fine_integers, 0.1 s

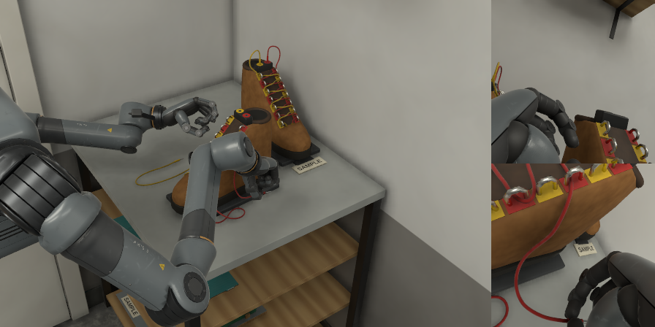R 614 -114 78, 11 -15 -98, 90 43 3, 0, tips 17 38 108, 24 52 110, 6 44 68, -13 40 61. L 623 99 164, 29 -90 -33, -84 -8 -53, 3, tips 17 -32 108, 25 -60 109, 6 -44 75, -13 -40 67. Base. Camera -100 -944 951, 51 64 -58, 78 -62 0
61387,-11390,7805,15948,25066,-1006,0,1651,3790,10781,2430,5152,10989,560,4365,6780,-1323,4027,6096,62310,9937,16403,13694,-18376,15442,349,1726,-3222,10771,2516,-6040,10900,560,-4401,7500,-1310,-4020,6681,0,0,0

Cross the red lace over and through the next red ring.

61446,-11121,9715,12064,26434,-1862,0,1764,4212,10615,2336,4694,10716,560,4365,6770,-1317,4029,6086,62296,9932,16404,13698,-18376,15437,351,1728,-3227,10770,2507,-6035,10901,560,-4402,7509,-1334,-4044,6621,-5,0,1
